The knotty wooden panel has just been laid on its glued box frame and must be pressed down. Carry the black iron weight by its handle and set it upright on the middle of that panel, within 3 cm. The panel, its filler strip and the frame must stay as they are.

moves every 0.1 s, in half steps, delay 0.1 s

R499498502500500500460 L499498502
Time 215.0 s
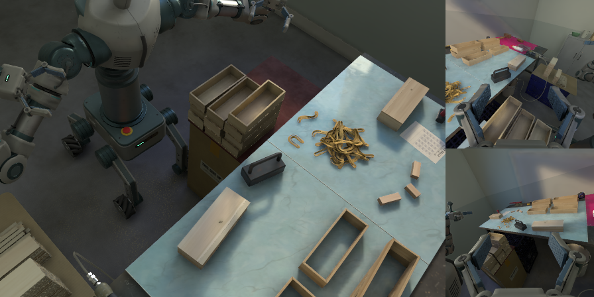C556 R421694412599507485484526405096e366767405 L555700498478522405403486519096e557756589

R511500497498500503460
R527506488493498508460
R553512479488494514460
R576518474484492521471
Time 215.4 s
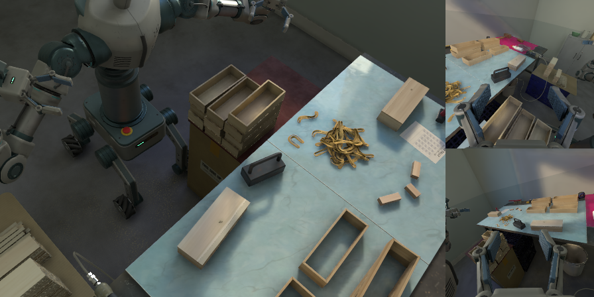C556 R427695409598513487484521403049e366766405 L555700498478523405403485519096e557756589

R590522475480492523500
R595524478479492525500
R598524481479492525500e481440480
R599522487478492522500e482422479
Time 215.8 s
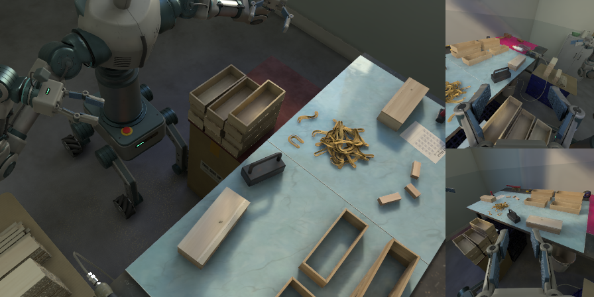C556 R448701404595530491489504401040e362756401 L555700498478523405403485519096e557756589

R596524492478492522500e493416476
R590526495480494523500e540440461
R590524500481494522500e587468450
R597526504481492522500
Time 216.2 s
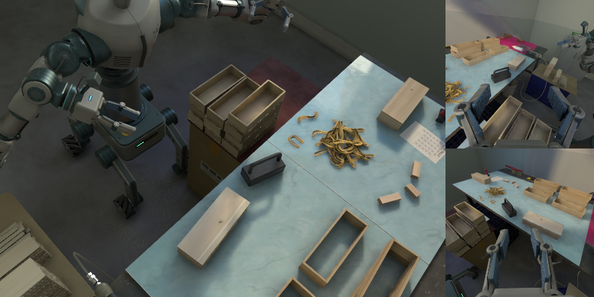C556 R469707403589544490496487401040e369742393 L555700498478523405403485519096e557756589

R599526507479492525500e617474458
R599526512477492524500e621476469
R598526513477490524500
R597530515479490525500
